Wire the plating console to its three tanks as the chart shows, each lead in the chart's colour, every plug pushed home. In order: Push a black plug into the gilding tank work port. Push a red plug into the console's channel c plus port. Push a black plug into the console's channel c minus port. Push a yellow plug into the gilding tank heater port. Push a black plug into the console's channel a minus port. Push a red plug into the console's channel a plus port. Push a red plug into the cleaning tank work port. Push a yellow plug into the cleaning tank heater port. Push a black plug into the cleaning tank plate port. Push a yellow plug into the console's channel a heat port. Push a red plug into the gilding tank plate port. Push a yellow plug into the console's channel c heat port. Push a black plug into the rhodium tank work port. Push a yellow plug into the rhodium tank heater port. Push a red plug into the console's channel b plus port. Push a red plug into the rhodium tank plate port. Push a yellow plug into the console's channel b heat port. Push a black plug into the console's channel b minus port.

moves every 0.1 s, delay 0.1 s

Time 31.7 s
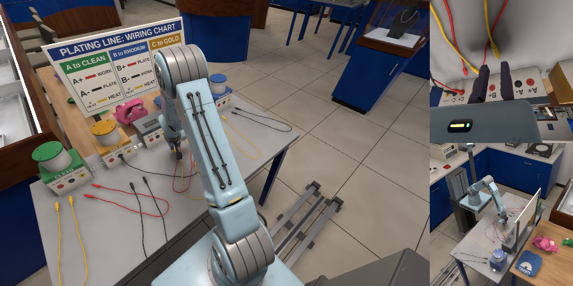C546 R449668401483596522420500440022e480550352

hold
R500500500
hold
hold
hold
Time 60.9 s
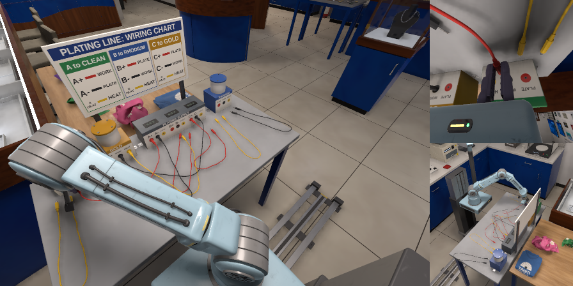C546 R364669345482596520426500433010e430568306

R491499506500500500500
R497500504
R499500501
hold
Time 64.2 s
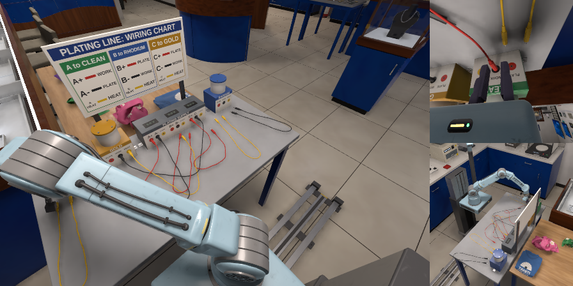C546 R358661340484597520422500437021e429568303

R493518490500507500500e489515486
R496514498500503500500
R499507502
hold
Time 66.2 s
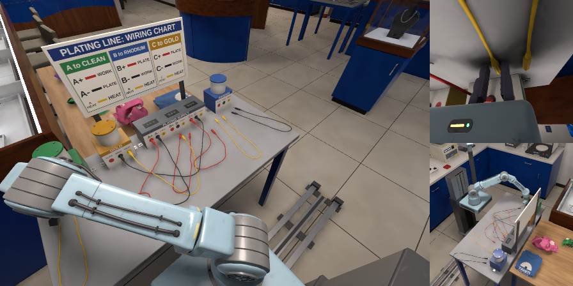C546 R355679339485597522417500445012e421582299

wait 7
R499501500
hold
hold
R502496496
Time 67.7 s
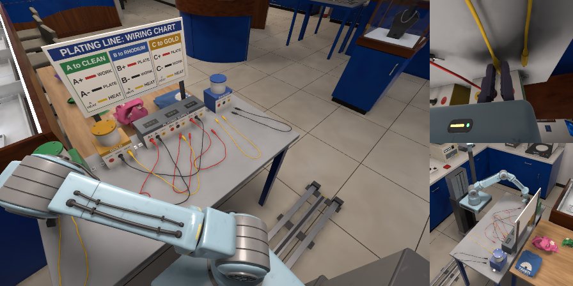C546 R358672336485596522417500444010e425572296

R524470512500492500500
R529484521499491500500
R528498526499493500500
R517511526500496500500
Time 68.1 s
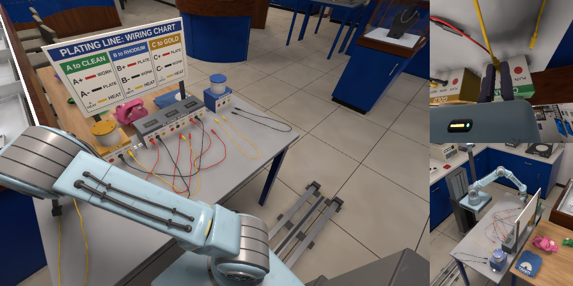C546 R369662342482596520424499436010e434561305

R504517522
R494516519
R491511516
R491505511
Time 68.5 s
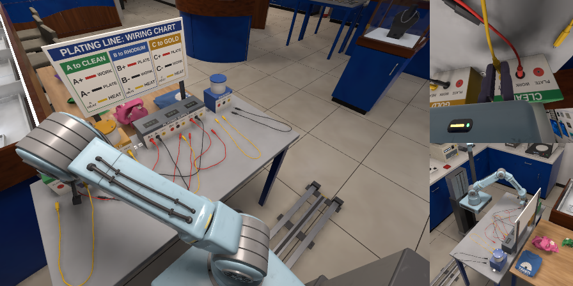C546 R370667351482596519425499434010e432565310

R494501507
R497500504
hold
hold
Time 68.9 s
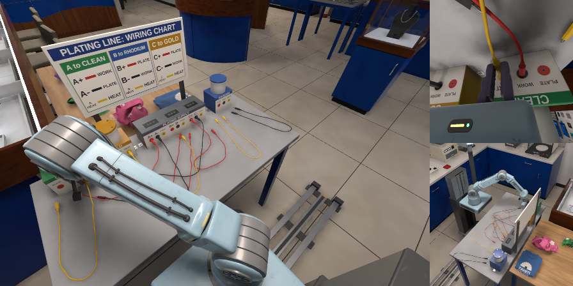C546 R367669355482596519425499434010e431569313

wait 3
R499499501
R497498503
R496499504
R497500504
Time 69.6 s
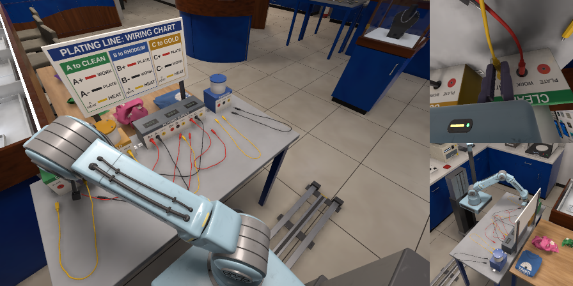C546 R366668355482596519425499434010e431569313

R497500505
R496500505
R496500505500499500500
R495500505
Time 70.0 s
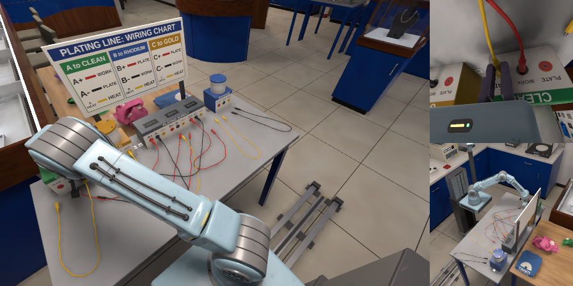C546 R365668357483597519425499434010e430571314

R494500507
R493500507
hold
R496500504
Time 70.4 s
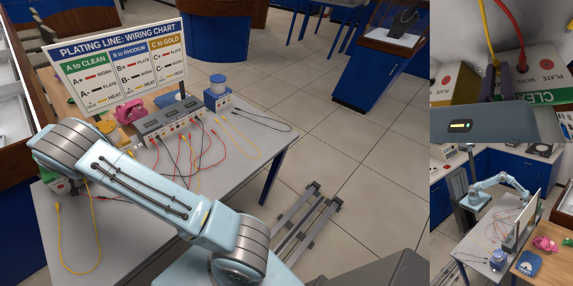C546 R364668358483597518425499434010e430572315

hold
hold
R498500502
R499500500501500501510
R499500500501500501508
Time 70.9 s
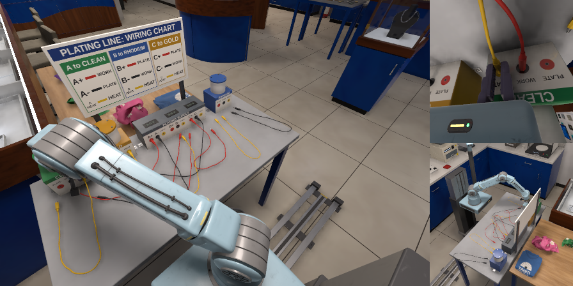C546 R364668358483597518425499434010e430572315

R500500500
hold
R501498499
R503493496499500499500
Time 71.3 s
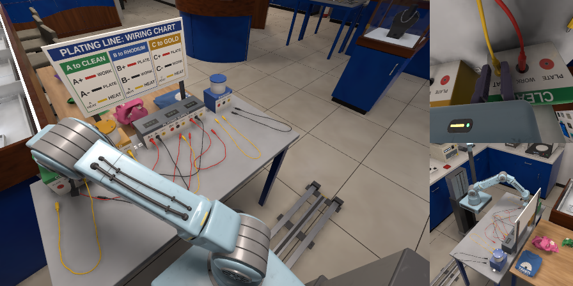C546 R364668358482597519425499434018e430571315

R507487491499499499500
R516484484499497499500
R522484480500493500503
R522488483500488500500
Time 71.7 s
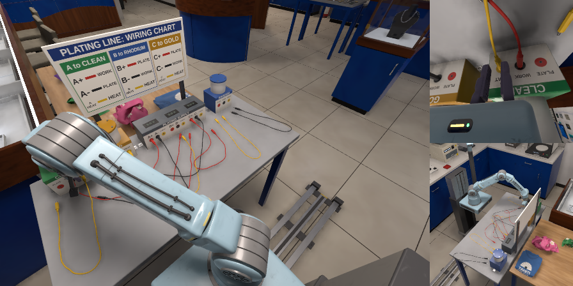C546 R369662353482597517427499431018e435562312

R520494486500484500500
R517498489500483500500
R516498489500483500500
R516499490500483500500
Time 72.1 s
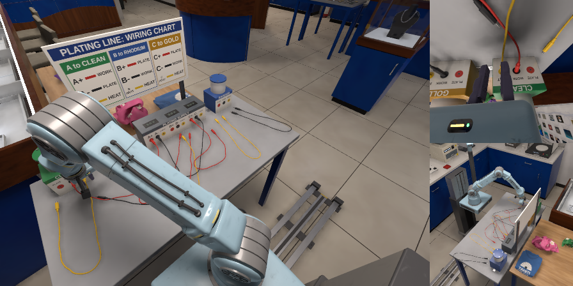C546 R378660347478597513446499416021e443554315

R516500491500483501500
R516501491499483501500
R517503491499483500500
R515510492500483500500
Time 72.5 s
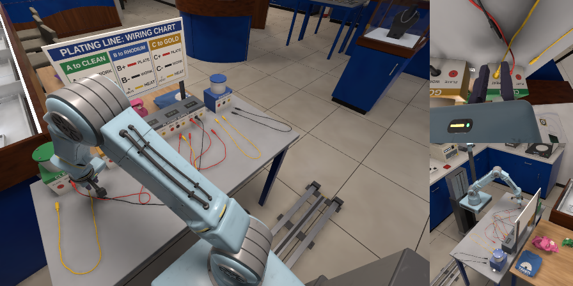C546 R384660343475596507467499406021e448551320

R512516494500485500500
R507517498500491500500
R501513501
R499508500
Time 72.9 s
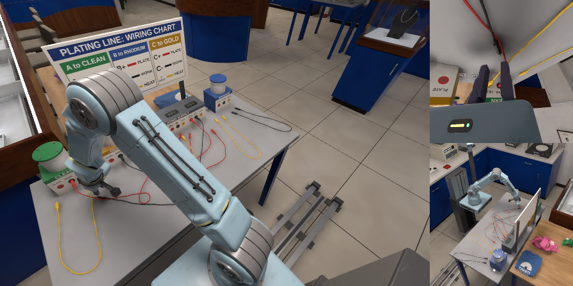C546 R389666341474596502487499401021e450553326

hold
hold
hold
hold
R495503505
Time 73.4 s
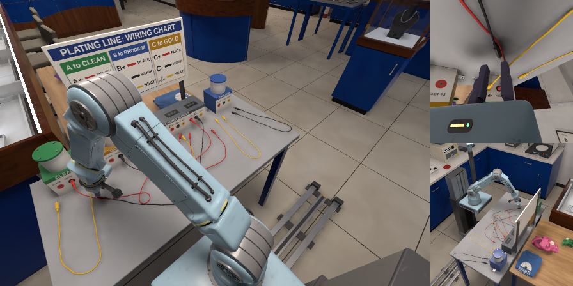C546 R389667341474596502487499401021e449553326

R490506510
R487511512
R487512511
R491513507
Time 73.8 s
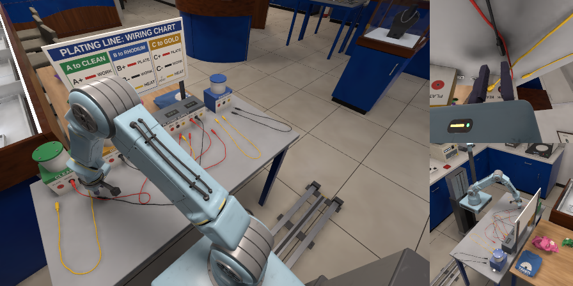C546 R384671345474596502487499401021e446559330

R495513503
R497510501
R498507499
R498503495
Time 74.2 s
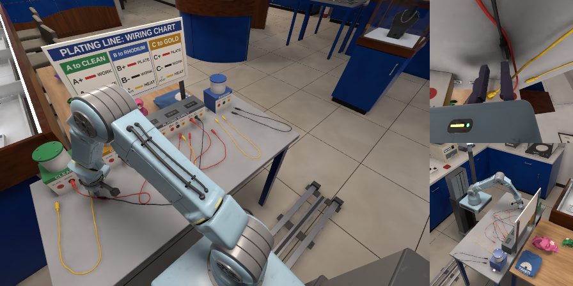C546 R382675346474596502487499401021e444562331

R499501491
R501501490
R503503491
R506505494
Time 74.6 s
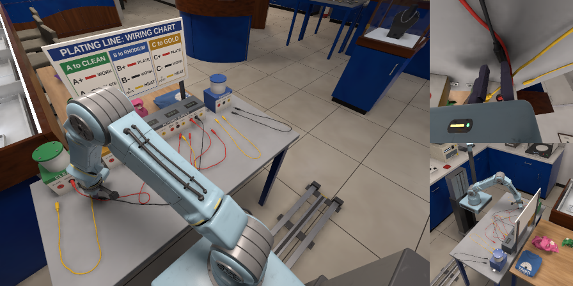C546 R382676343474596502487499401021e442562328

R508505497
R508505499
R506504499
hold
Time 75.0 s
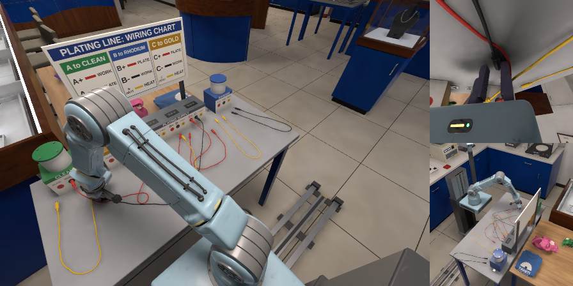C546 R385678341474596502487499401021e442562328

R501501500
hold
hold
hold
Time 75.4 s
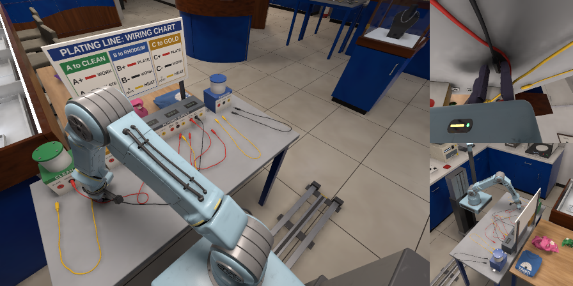C546 R386679341474596502487499401021e442562328

R500500500501501500478
hold
hold
hold
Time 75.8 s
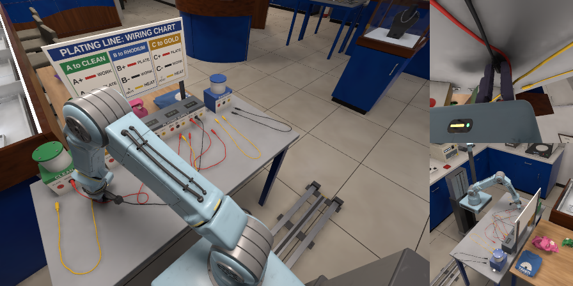C546 R386679341474596503486500401011e442562328

hold
hold
R503495498
R506487497
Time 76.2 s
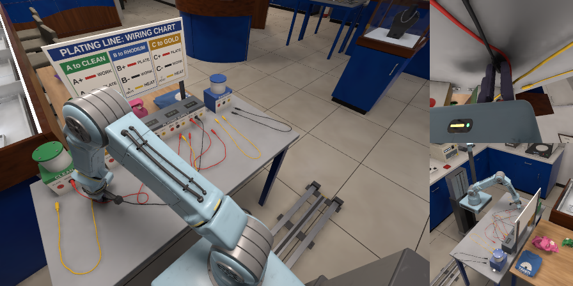C546 R386678341474596503486500401011e443561327

R503474496500502500500
R497465496500505500500
R491469495500510499500
R486478496500515499500
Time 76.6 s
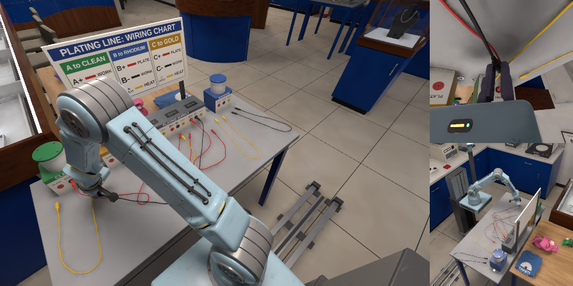C546 R385666339474596506478500403011e446553321

R483486496500517500500
R482490496500517500500
R481495496500517500500
R480498496501517500500
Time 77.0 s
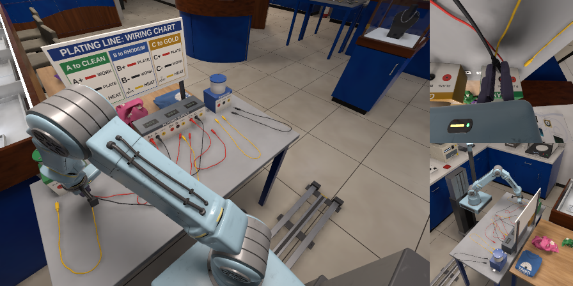C546 R378661337477597512453500412011e441553310

R480498496501517500500
R479499496500517500500
R475501496500517500500
R471504497501516500500
